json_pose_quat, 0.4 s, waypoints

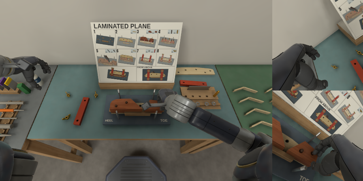R 385 -117 97, 1 0 -100, 100 0 1, 19, tips 15 30 124, 24 62 125, 7 64 125, -9 39 65, -21 39 58. L 430 378 242, 0 0 -100, -100 0 0, 67, tips 15 -6 125, 24 -88 125, 7 -88 126, -10 -41 66, -22 -39 60. Base. Head 0 57. Camera 101 1 667, 54 0 -84, 0 -100 0
{"right": {"position": [0.385, -0.117, 0.097], "rotation": [0.002, 0.706, 0.708, 0.003], "gripper": 0.019, "thumb": [0.015, 0.030, 0.124], "index": [0.024, 0.062, 0.125], "middle": [0.007, 0.064, 0.125], "ring": [-0.009, 0.039, 0.065], "little": [-0.021, 0.039, 0.058]}, "left": {"position": [0.430, 0.378, 0.242], "rotation": [0.001, -0.708, 0.706, 0.000], "gripper": 0.067, "thumb": [0.015, -0.006, 0.125], "index": [0.024, -0.088, 0.125], "middle": [0.007, -0.088, 0.126], "ring": [-0.010, -0.041, 0.066], "little": [-0.022, -0.039, 0.060]}, "base": [0.000, 0.000, 0.000], "head": [0.002, 0.999]}

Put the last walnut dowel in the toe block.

{"right": {"position": [0.387, -0.123, 0.101], "rotation": [0.002, 0.706, 0.708, 0.002], "gripper": 0.024, "thumb": [0.015, 0.028, 0.124], "index": [0.023, 0.068, 0.125], "middle": [0.007, 0.066, 0.125]}, "left": {"position": [0.430, 0.377, 0.242], "thumb": [0.015, -0.005, 0.125], "middle": [0.006, -0.088, 0.126], "little": [-0.021, -0.039, 0.059]}, "base": [0.001, 0.000, 0.000], "head": [-0.001, 0.990]}
